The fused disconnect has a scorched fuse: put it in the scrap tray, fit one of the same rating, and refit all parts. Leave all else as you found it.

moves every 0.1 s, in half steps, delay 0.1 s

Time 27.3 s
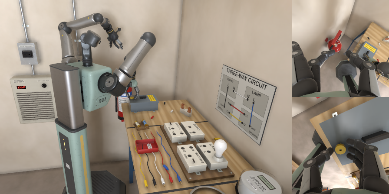C522 R479655630500600500598500479037t500473644i523524647m500528646r477524647e508538574 L451569685541584535565500424027t500524645i523398630m500479646r477398630e349530659

R501500498503620499500
R501498498503618499500
R501500498501620498500e515518505
R501498498500618500500
R499498497503618499500
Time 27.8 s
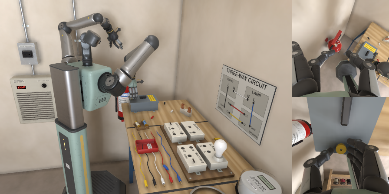C522 R479655630501600499515499401035t500473645i523525647m500526646r477525647e514544575 L451569685541584535565500424027t500524645i523398630m500479646r477398630e349530659

R501498498503620499500e516516503
R501500496503620499500
R501500498503618499500
R501500498501618498500e514518503
R501498498503618499500
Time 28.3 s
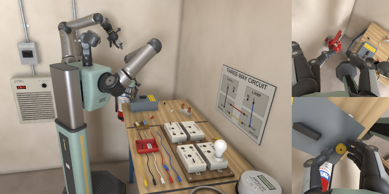C522 R479655630500600500418500443035t500473645i523525647m500526646r477525647e518548575 L451568685541584535565500424027t500524645i523398630m500479646r477398630e349530659

R499498496503618499500e513516500
R499498496502620501500
R497498497502618501500e514516503
R499500496503620499500
R499500497501620498500
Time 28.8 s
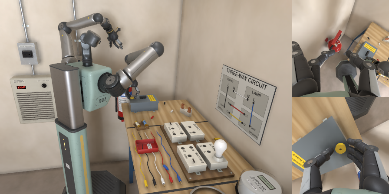C522 R479655630499600500412499547035t500473645i523525647m500526646r477525647e522553575 L451568685541584535565500424027t500524645i523398630m500479646r477398630e349529659

R497500497501620498500e509516505
R497500497503618499500t500501500i500498500m500498500r500498500
R497502497503618499500t500504500i500495500m500495500r500495500e509516503
R499502497503612499500
R499502497502570501500t500504500i500495500m500495500r500495500
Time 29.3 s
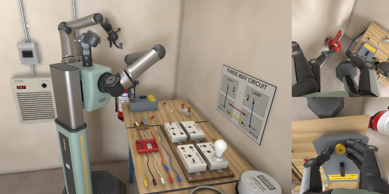C522 R479655630500600500503500600031t500474645i523523647m500523646r477523647e525557577 L451568685541584535565500424027t500524645i523398630m500479646r477398630e349530659

R499500497500526500500t500504500i500496500m500495500r500496500
Rt500504500m500500501
Rt500499500i500499500m500499500r500499500
Rt500508498i500496499m500494498r500496499
Rt500516494i500492497m500489496r500492497
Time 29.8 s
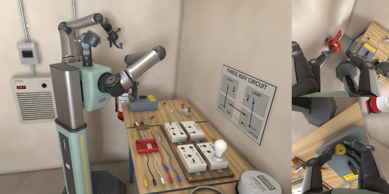C522 R479656630500600500523500597026t500478645i523518647m500522647r477518647e525558577 L451568685541584535565500424027t500524645i523398630m500479646r477398630e349530659

R501500498t500520491i500490496m500488495r500490496
Rt500517493i500493497m500488496r500493497
Rt500515494i500496499m500487496r500496499
R502498501t500512496i500499501r500499501
Rt500511496i500501501m500487497r500501501
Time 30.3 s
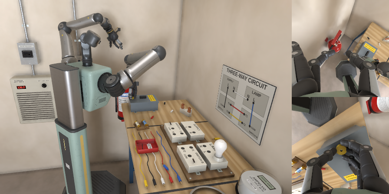C522 R479656629500600500523500597023t500481644i523509644m500522647r477509644e525558577 L451568685541584535565500424027t500524645i523398630m500479646r477398630e349530659

Rt500510497m500488497
R502498501500474500500t500508498i500502501m500490498r500502501e497492497
R502498501500426500500t500507498i500503501m500491498r500503501
R503498499499392502500t500507498e492486497
R503500499497382501500t500506498i500503501m500493498r500503501
R502500501497380501500t500505499e490484499
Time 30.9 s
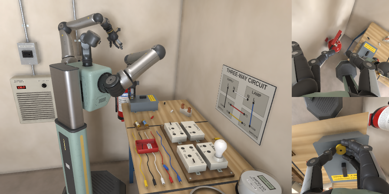C522 R479656629499600500467500594024t500480644i523512645m500522647r477512645e524555576 L451568685541584535565500424027t500524645i523398630m500479646r477398630e349529659

R502498501499380502500
R500498500499380502500e488484498
R500500500498382499500t500505498i500501500r500501500
R500500500498380499500t500504498m500494498
R500500500499380502500e485482499
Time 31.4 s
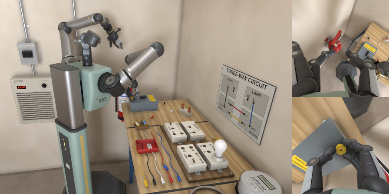C522 R480656630500600499401500512024t500480645i523513645m500522647r477513645e521551576 L451568685541584535565500424027t500524645i523398630m500479646r477398630e349530659

R500500500499382502500m500493498
R498498499498380499500t500506498i500499500m500491498r500499500
R498498499498380499500t500508497i500498499m500490497r500498499e482484502
R498500499497382501500t500509497
R498498499497380501500m500490497e483482500
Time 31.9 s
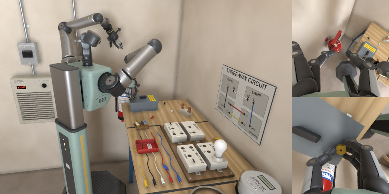C522 R480656630500600499435500424024t500481644i523513645m500522647r477513645e517547575 L451569685541584535565500424027t500524645i523398630m500479646r477398630e349530659

R499498497499380502500i500499500r500499500
R497498497499380502500m500489497e482482498
R497500497499380502500
R499498496498382499500
R499498496498382499500t500507498e481482500
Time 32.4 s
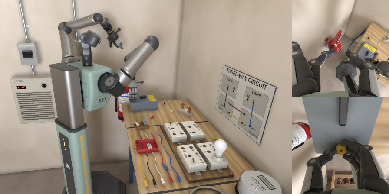C522 R479656630500600500550500413023t500481644i523512645m500522647r477512645e512542575 L451568685541584535565500424027t500524645i523398630m500479646r477398630e349530659

R499500496497382501500
R500500494499382502500t500506498m500490497e482484496
R502498494499380502500i500501500r500501500
R502498494497380501500m500491498
R501500496497382501500t500503499m500496499e478484501
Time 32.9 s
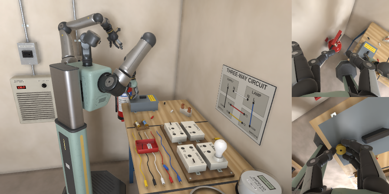C522 R479655630500600500600500495023t500480644i523512645m500521647r477512645e508538574 L451568685541584535565500424027t500524645i523398630m500479646r477398630e349530659

R501500496499382502500t500501500i500499500m500501500r500499500
R501498496500434500500t500500499i500499500r500499500
R501498496501528498500t500499500i500501500m500501500r500501500
R501496498503594499500i500502500m500501500r500502500
R502496501503616499500t500499500i500503500m500501500r500503500e519514500
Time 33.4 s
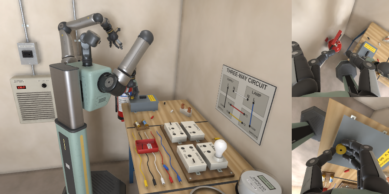C522 R479655629501600500590499544027t500479644i523512645m500523647r477512645e506536573 L450568685541584535565500424027t500524645i523398630m500479646r477398630e349530659

R500496500503620499500t500495500i500506500m500505500r500506500
R499496502503620499500t500493500i500510501m500504500r500510501
R499498502503618499500t500493500i500510501m500502499r500510501e517516506
R500500500503620499500t500497500i500507501m500499499r500507501
R500498500503620499500t500500501i500504501r500504501
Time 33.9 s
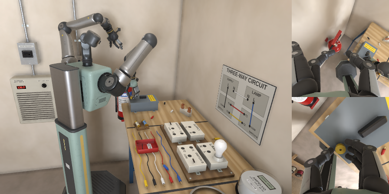C522 R479655630501600500580499441037t500472645i523522645m500527647r477522646e511540574 L451568685541584535565500424027t500524645i523398630m500479646r477398630e349530659

R501498498503620499500m500499500e516516503
R499498497503618499500t500501500
R499500497503620499500
R501500498502620501500e516518503
R501500496502618501500i500501500
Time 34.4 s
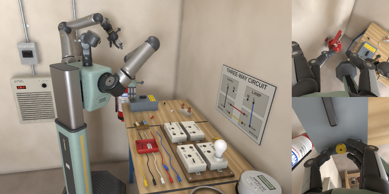C522 R479655630501600500493500400035t500472645i523525646m500526646r477525646e515544575 L451568685541584535565500424027t500524645i523398630m500479646r477398630e349530659

R501498496501618498500
R499498496501620498500r500501500e513518505
R499498497503620499500
R501498498503620499500e515516501
R499500497503618499500
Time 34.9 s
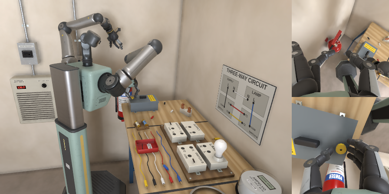C522 R480655630500600500404500472035t500473645i523526646m500526646r477525646e520550575 L451568685541584535565500424027t500524645i523398630m500479646r477398630e349530659

R499500496503620499500
R499500496502618501500e512516502
R499498497502620501500
R497498497503618499500
R497502497503618499500e509518505
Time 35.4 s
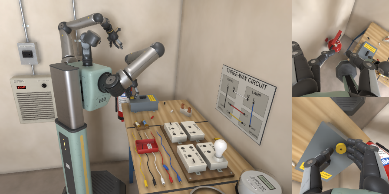C522 R480655630499600500433499574035t500473645i523526646m500526646r477526646e523554575 L451568685541584535565500424027t500524645i523398630m500479646r477398630e349529659

R499502497501618498500t500503500i500497500m500497500r500497500
R499502497500620500500t500505500i500496500m500495500r500496500
R499500497503592499500i500496500r500496500e506512502
R499500497503544499500t500505500i500496500m500495500r500496500
Rt500504500i500496500m500501500r500496500
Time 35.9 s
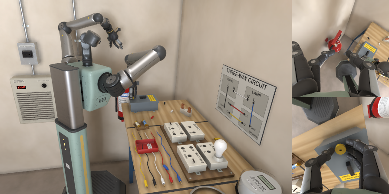C522 R479655630500600500521500598028t500476645i523522646m500522647r477522646e525558576 L451569685541584535565500424027t500524645i523398630m500479646r477398630e349530659

Rt500505498i500498499m500497499r500498499
Rt500517493i500492497m500490496r500492497
R498500499500474500500t500527487i500487495m500483494r500487495
R500498500497426501500
R502498501497392501500t500524489m500481494r500492498e492484497
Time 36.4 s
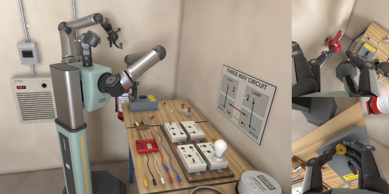C522 R479656629500600500509500600023t500482643i523511643m500522646r477511643e525557576 L451568685541584535565500424027t500524645i523398630m500479646r477398630e349530659

R501498503499382502500t500520491i500497500r500497500
R499496504499378502500t500517493i500501501m500481495r500501501e488482498
R499498504497378501500t500514494i500503502m500485496r500503501
R497498503498380499500t500512496i500504502m500486497r500504502e484482503
R497498503498380499500t500510497i500504502m500487497r500504502
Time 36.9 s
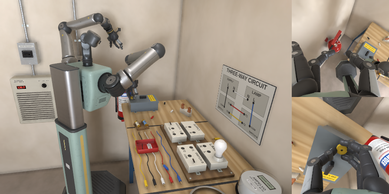C522 R480656629499600500416500554023t500483643i523509643m500523647r477508643e522553575 L451569685541584535565500424027t500524645i523398630m500479646r477398630e349530659

R496498501497378501500t500509497i500503501m500486496r500504501e484482503
R496498501497378501500t500508497i500503501m500489497r500503501
R496498499497380501500t500507498i500503501m500490498r500503501
R496498499497380501500m500489497e482482502
R497500497500380500500
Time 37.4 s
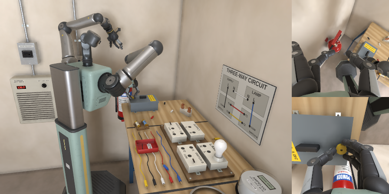C522 R480655630500600499409499459024t500481644i523513645m500523647r477513644e519550575 L451568685541584535565500424027t500524645i523398630m500479646r477398630e349530659

R497500497500380500500m500488497e483480500
R499498497497380501500
R499500497497382501500
R499500497497382501500e481482500
R499500496500380500500m500489497
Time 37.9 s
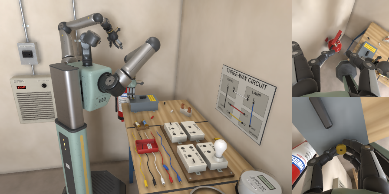C522 R479655630500600499507499400024t500481645i523514645m500522647r477514645e514543575 L451568685541584535565500424027t500524645i523398630m500479646r477398630e349530659

R499500496500380500500t500507498
R501500496497382501500e484484498
R501500496497380501500
R501500496497380501500t500506498e482482498
R501500496499380502500
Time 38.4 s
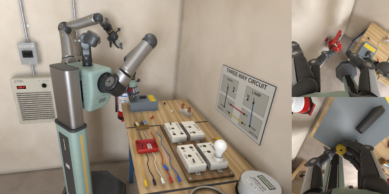C522 R479655630500600500593500463024t500480645i523514645m500522647r477514645e509539574 L450568685541584535565500424027t500524645i523398630m500479646r477398630e349530659

R501500496500382500500
R501500496500380500500t500504499m500495499e479484499
R503500497497380501500t500501500m500501500
R501498498497436501500t500499500
R501498498500530500500i500501500m500501500r500501500
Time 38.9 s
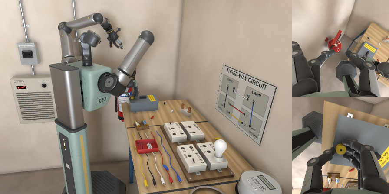C522 R479655629500600500581500558025t500479645i523514645m500522647r477514645e505535573 L451568685541584535565500424027t500524645i523398630m500479646r477398630e349530659

R500498500503594499500t500499500i500502500m500501500r500502500e513510500
R500496500503616499500t500499500i500503500r500503500
R500494500503618499500t500495499i500506500m500505499r500506500
R500496500503620499500t500494500i500508501m500504500r500508501e520516505
R500498500503620499500t500494499i500508501m500502499r500508501
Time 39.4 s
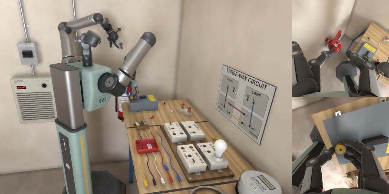C522 R479654630500600500598500479032t500476645i523518645m500526647r477518645e509539573 L451568685541584535565500424027t500524645i523398630m500479646r477398630e349530659

R498500499503618499500t500498500m500499500
R500500500503618499500i500503501r500503501e514516507
R501500498501618498500r500502501
R499498497501618498500
R501498496503620499500e514518503
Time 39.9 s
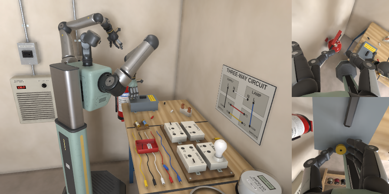C522 R479655630500600500526499403036t500473645i523525647m500526647r477525647e514543575 L451568685541584535565500424027t500524645i523398630m500479646r477398630e349529659

R501498498503620499500
R501500496503618499500
R501500498503618499500e516518503
R501498498503620499500
R499498497502620501500
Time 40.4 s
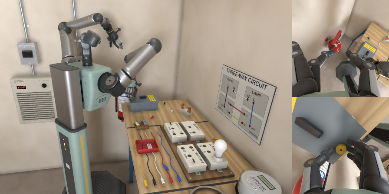C522 R480655630500600500425500434035t500473645i523525647m500526647r477525647e518548575 L451568685541584535565500424027t500524645i523398630m500479646r477398630e349530659

R499500496502618501500e515518501
R499500496501620498500
R499498496501620498500
R499498497503618499500e512516502
R499498497503620499500
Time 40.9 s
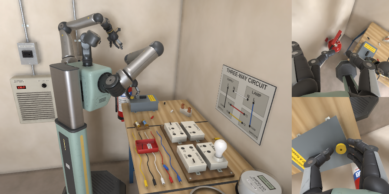C522 R480655630500600499404500527035t500473645i523525647m500526647r477525647e521552575 L451568685541584535565500424027t500524645i523398630m500479646r477398630e349530659

R497500497503620499500e509516503
R497502497503618499500
R499502497503620499500t500503500i500496500m500496500r500496500e509516503
R499502497502618501500t500505500i500495500m500495500r500495500
R499500497502592501500i500495500m500495500r500495500
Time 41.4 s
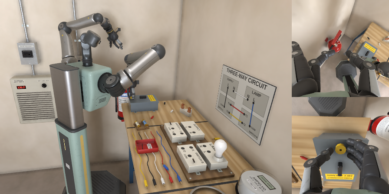C522 R479655630500600500482500598034t500473645i523524647m500525647r477525647e524556576 L451568685541584535565500424027t500524645i523398630m500479646r477398630e349530659

R499500497500546500500t500505500i500495500m500495500r500495500
R499500497t500505500m500495500r500496500
Rt500507498i500497499m500496499r500497499
Rt500515494i500493497m500491497r500493497
R499498497500474500500t500519492i500492497m500489496r500491497e496492499
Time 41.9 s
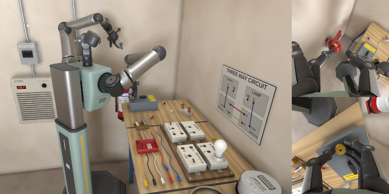C522 R479655629500600500523500597024t500479645i523517646m500521647r477518646e525558576 L451568685541584535565500424027t500524645i523398630m500479646r477398630e349530659

R501498498500428500500t500515494i500494498r500494498
R500498500500394500500t500515494i500496499m500486496r500496499e492486497
R501498503499382502500t500513495i500498500m500486496
R499498502497380501500t500511496i500500501m500487496r500500501e490484499
R499498502497380501500t500509497i500501501m500489497r500501501
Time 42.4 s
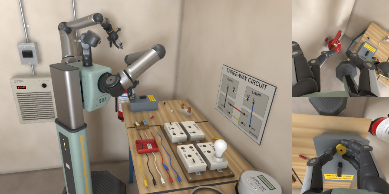C522 R480655629499600500448499585023t500482644i523510644m500522647r477510644e523555575 L451568685541584535565500424027t500524645i523398630m500479646r477398630e349530659

R499498502497378501500t500508498i500502501m500490498r500502501e487482502
R498498499497378501500t500507498i500502501m500491498r500502501
R498498499500382500500t500506498i500503501m500492498r500503501e485482501
R498500499500382500500t500504499
R498498499498380499500t500503499i500503500m500493498r500503500e484482503
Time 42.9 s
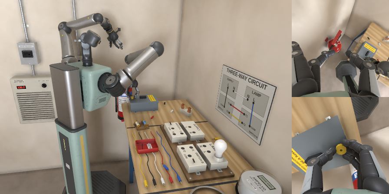C522 R480655630499600500400499502024t500481645i523512645m500522647r477512645e521551575 L451568685541584535565500424027t500524645i523398630m500479646r477398630e349530659

R498498499497382501500
R498500499497382501500t500503499i500502500r500502500e483482500
R499500497497382501500t500505498i500500501m500492498r500500501
R499498497500380500500t500507498i500498500m500491498r500498500
R499500497500382500500t500508497m500490497e483482500
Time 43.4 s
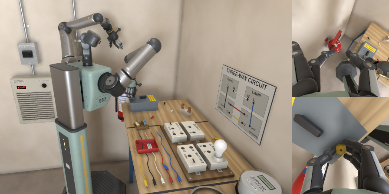C522 R479655630500600499464499407024t500480645i523515646m500522647r477515646e516546575 L451569685541584535565500424027t500524645i523398630m500479646r477398630e349530659

R499500497497380501500
R499498497497380501500t500507498m500491498
R499498496499382502500t500506499m500492498e482484496
R499500496499382502500t500505499
R501500496500380500500t500504499i500501500r500501500
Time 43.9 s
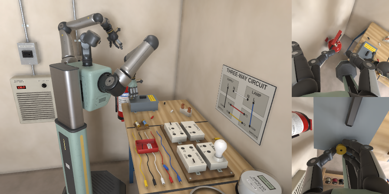C522 R479655630500600500559500419024t500481645i523513645m500522647r477513645e512541575 L451569685541584535565500424027t500524645i523398630m500479646r477398630e349530659

R501500496498380499500t500504499m500493498e482484498
R501500496497380501500t500503499
R501500496497382501500t500503499i500501500r500501500e480484497
R501500496499382502500t500502499m500497499
R501500496499380502500t500501500i500499500m500500501r500499500
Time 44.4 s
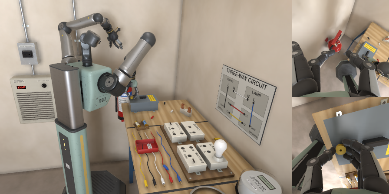C522 R479655630500600500596500527024t500479645i523514645m500521647r477514645e506536573 L451569685541584535565500424027t500524645i523398630m500479646r477398630e349530659

R501498496500432500500t500500499i500501500m500501500r500501500
R501496498500526500500t500499500m500501500e499500504
R500496500501594498500t500499500i500502500m500501500r500502500
R498496499503616499500t500499500i500502500m500502500r500502500
R500496500503620499500t500495500i500505500m500505500r500505500e520516503
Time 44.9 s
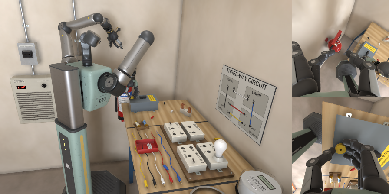C522 R479655630501600500597499524028t500477645i523515645m500523647r477516645e507537573 L451568685541584535565500424027t500524645i523398630m500479646r477398630e349530659

R500498500503620499500t500494500i500508501r500508501
R498498499503618499500t500494500i500508501m500503499r500508501
R498500499503620499500t500498500i500506501m500500499e518516504
R500498500503620499500m500499499
R501498498501618498500r500502500
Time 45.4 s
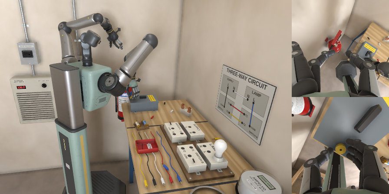C522 R479654630500600500573500431037t500472645i523524646m500527647r477524646e511540574 L451569685541584535565500424027t500524645i523398630m500479646r477398630e349530659

R501498498503618499500m500499500e516516503
R501500498503618499500
R501500496503618499500
R501500496502620501500e514518503
R501498498502620501500
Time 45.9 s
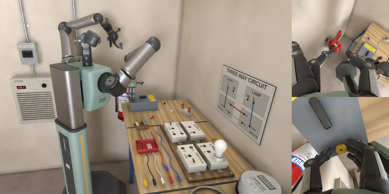C522 R479655630500600500461500408036t500472645i523525647m500526647r477525646e517546574 L451568685541584535565500424027t500524645i523398630m500479646r477398630e349530659

R499498497501620498500
R499498497501620498500e513518505
R501500498503620499500
R499500496503618499500
R499498496503618499500e512514502
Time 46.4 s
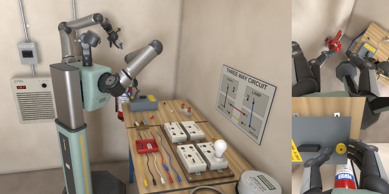C522 R480655630500600500400500494036t500472645i523525647m500526647r477525646e521551575 L451568685541584535565500424027t500524645i523398630m500479646r477398630e349530659

R499498496503618499500
R497498497503616499500
R497500497502618501500e509516503
R499502497502622501500
R499502497503620499500t500504500i500497500m500497500r500497500
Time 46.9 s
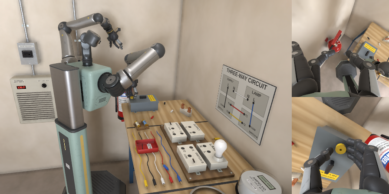C522 R479654630499600500450499587036t500472645i523525647m500526647r477525646e524555575 L451568685541584535565500424027t500524645i523398630m500479646r477398630e349529659

R497502497501618498500t500505500i500495500m500495500r500495500e506516506
R499502497500590500500t500505500i500495500
R499500497502546501500t500505500i500495500m500495500r500496500
Rt500501500i500499500m500499500r500501500
R499498497t500507498i500497499m500497499r500498499
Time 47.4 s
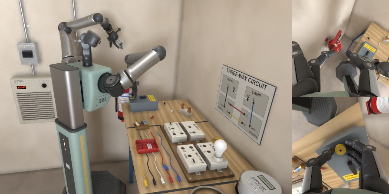C522 R479655630499600500523500597027t500477645i523520647m500522647r477521646e525558576 L451568685541584535565500424027t500524645i523398630m500479646r477398630e349530659

Rt500515494i500494497m500492497r500493498
R499500497498472499500t500519492i500491497m500489496r500490497
R501498498498426499500t500516493i500494498m500490497r500493498e493488502
R502498501500392500500t500514495i500496499m500488497r500495499
R501498503499380502500i500498500m500487497r500498500e491484497
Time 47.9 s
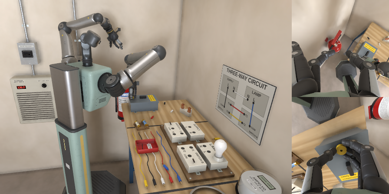C522 R479655629500600500499500600023t500482644i523512644m500522646r477513644e525557576 L451568685541584535565500424027t500524645i523398630m500479646r477398630e349530659

R501496503497380501500t500512495
R499498502497380501500t500511496e487482502
R499498502497380501500t500510497i500501501m500488497r500501501
R497498501498378499500t500508497i500502501m500490497r500502501
R497498501500382500500t500507498m500491498r500503501e485484501
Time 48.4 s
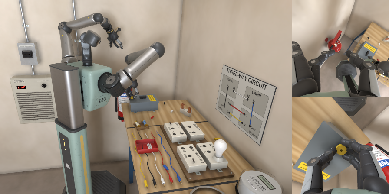C522 R480655630499600499410499544023t500482644i523511644m500522647r477511644e522553575 L451568685541584535565500424027t500524645i523398630m500479646r477398630e349529659

R498498499499382502500t500506498i500502501m500492498
R498498499497382501500t500505498i500502500e483482500
R498498499498380499500i500502501m500491498r500502501
R498498499498380499500m500492498e482482502
R499500497497380501500t500506498m500490497r500501500
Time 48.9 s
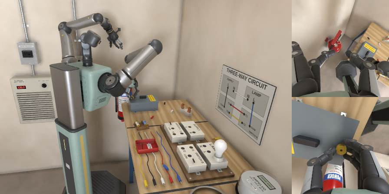C522 R480655630500600500428500431023t500481644i523514645m500522647r477515645e517547575 L451569685541584535565500424027t500524645i523398630m500479646r477398630e349530659

R499498497497382501500i500499500m500491498e483482500
R499498497499382502500
R499498497499382502500e482482498
R499500497500382500500
R499500496500382500500
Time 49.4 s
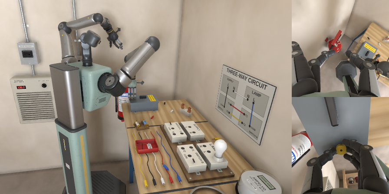C522 R479655630500600500529500404023t500481644i523513646m500522647r477515645e513542575 L451568685541584535565500424027t500524645i523398630m500479646r477398630e349530659

R499500496497380501500e483484500
R499498496497382501500
R501498496499382502500e482484496
R501500496499382502500
R501498496500380500500
